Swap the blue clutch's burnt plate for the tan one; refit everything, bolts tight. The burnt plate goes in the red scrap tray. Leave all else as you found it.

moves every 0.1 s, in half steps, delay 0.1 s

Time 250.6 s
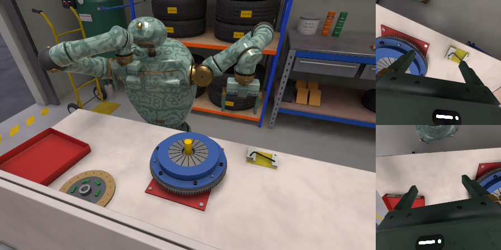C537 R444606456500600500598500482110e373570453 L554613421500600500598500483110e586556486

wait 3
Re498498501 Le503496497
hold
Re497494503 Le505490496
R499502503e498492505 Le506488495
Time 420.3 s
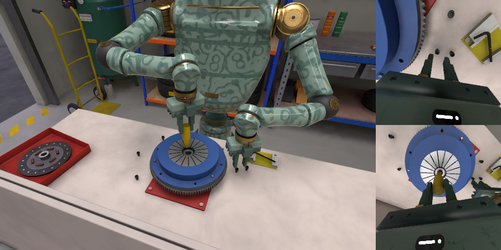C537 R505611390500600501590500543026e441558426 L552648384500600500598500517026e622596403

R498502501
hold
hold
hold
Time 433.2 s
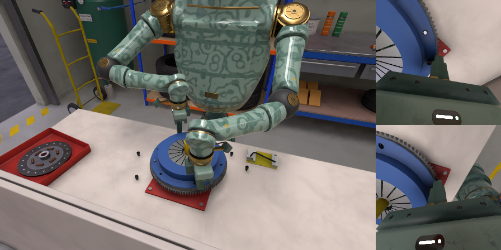C537 R497640425500600500483500598000e428578449 L513641356500600499517499402000e578583388

R541500504 L455502498
R501498508 L495500494
R456498509 L541500495
R467498499 L541500504
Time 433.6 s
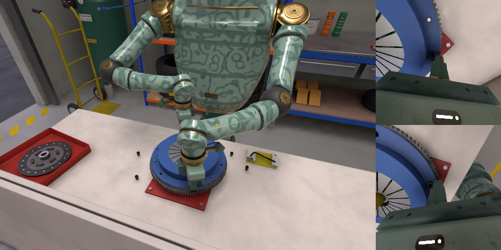C537 R499640425500600500483500598000e431579446 L510642355500600500517499401000e572582389

R507498486 L497498519
R537500490 L463500510
R541500504 L453500499
R501500508 L493500494
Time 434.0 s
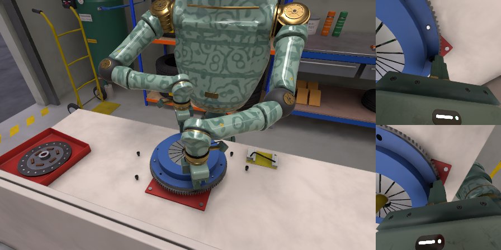C537 R501640425500600501483499598000e430578446 L509642356501600499517499402000e575583389

R458500510 L541498495
R467498499 L539498504
R507498486 L497498517
R536500488 L463500510
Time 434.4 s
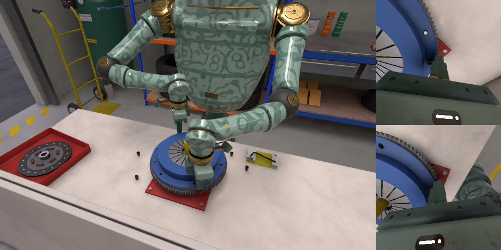C537 R497640425500600500483500598000e428577449 L513641356500600499517499402000e578584388

R540500502 L453500499
R501500508 L493500494
R458500510 L541500495
R467498499 L539500504
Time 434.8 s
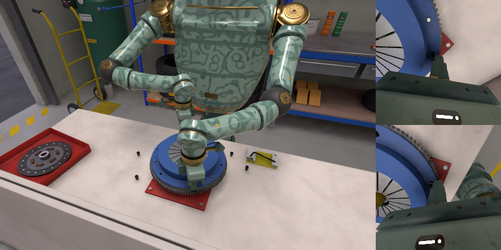C537 R499640425500600500483500598000e431578445 L510642355500600499517499402000e572582389

R505498487 L497498517
R537500490e532514475 L463500510
R545500504 L450500496
R527498512 L469498490
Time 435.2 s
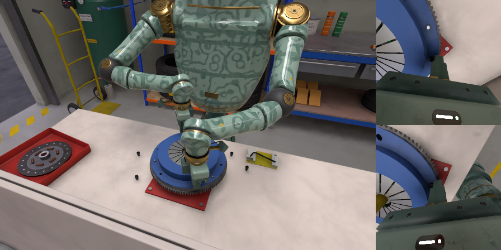C537 R501640425500600501483499598000e430578446 L509642356501600499517499402000e575583389

R498496521 L501494482
R489496520 L512494484
R495498509
hold
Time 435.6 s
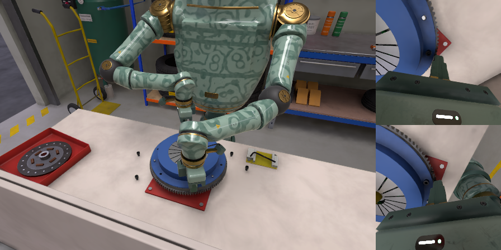C537 R502639428500600500483500598000e431579446 L508641353500600500517500401000e571581388

hold
R476502495 L527502506
R456504489 L544504511
R477502482 L526504519
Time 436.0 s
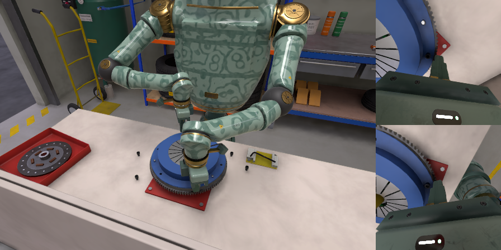C537 R498640427500600500483500598000e430579447 L511642354500600500517500402000e573582388

R512500477 L491500524
R538500487 L462500513
R543500503 L455500498
R503498507 L493498494
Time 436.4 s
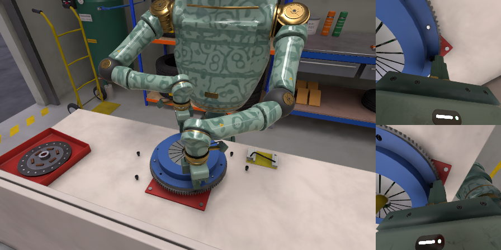C537 R501640425500600501483499598000e430578446 L509642356501600499517499402000e575583389

R456498509 L541498495
R465498500 L537500503
R505500487 L497500517
R539500489 L463500510
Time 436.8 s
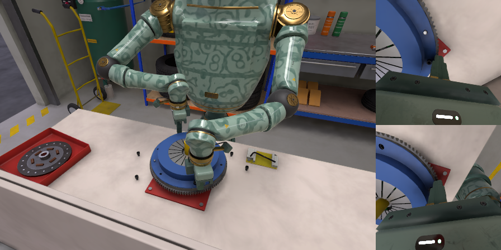C537 R497640425500600500483500598000e428577449 L513642356500600499517499402000e578584388

R543500503 L455500498
R503498507 L495498494
R457498511 L541498495
R467498499 L537498503
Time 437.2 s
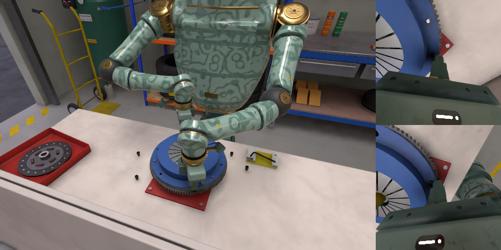C537 R499640425500600500483500598000e431578445 L510642355501600499517499402000e572582389

R505500487 L497500517
R536500488 L463500510
R543500503e533516476 L455500498
R503500507e501508506 L493500494
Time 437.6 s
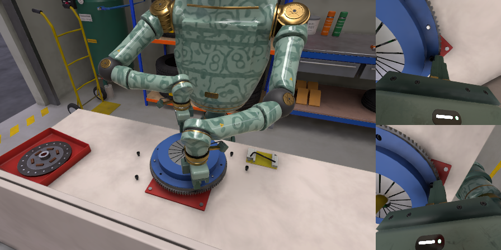C537 R501640425500600501483499598000e430578446 L509642356501600499517499402000e575583389

R458498510e466494537 L541498493
R465498500 L537498503
R504500485 L497498517
R536500488 L464502512
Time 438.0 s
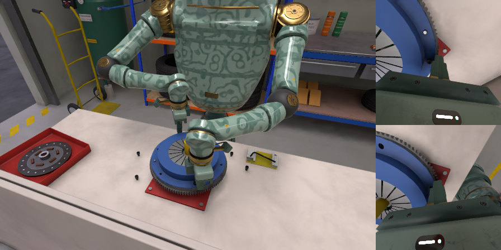C537 R497640425500600500483500598000e428578449 L513642356500600499517499402000e578584388

R543500503 L455502498
R501498508 L490502493
R456498509 L538498492
R465498500 L535498504
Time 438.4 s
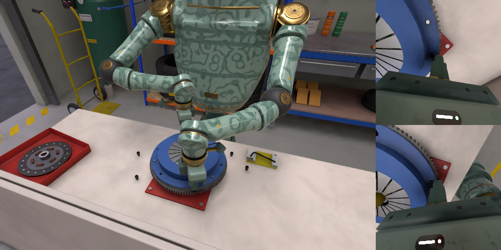C537 R499640425500600500483500598000e431579446 L510642355501600500517500402000e573582389

R502500486 L499500518
R512500484 L488502516
L491500509
R504498494
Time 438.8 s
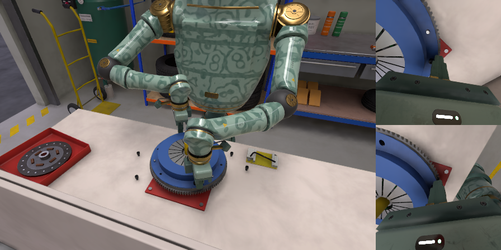C537 R498640424500600501482499598000e429578447 L512642357501600499518499402000e577584389

hold
R508498494 L488500508
R528500499 L467500504
R543500503 L453500499
